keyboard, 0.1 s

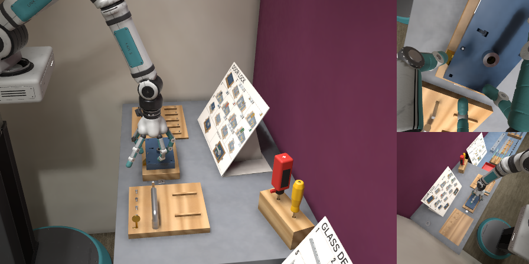R -140 808 1209, 1 100 0, 94 -1 -33, 70, tips 0 -48 147, 113 -36 129, 24 33 143, -24 33 143, -113 -37 129. Base. Camera 1713, 1 51 86, 100 -2 0

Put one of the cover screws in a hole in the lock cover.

> a2 s7 e3 x18 thumb 0 4 -4 middle -2 -3 -2 ring 2 -3 -2
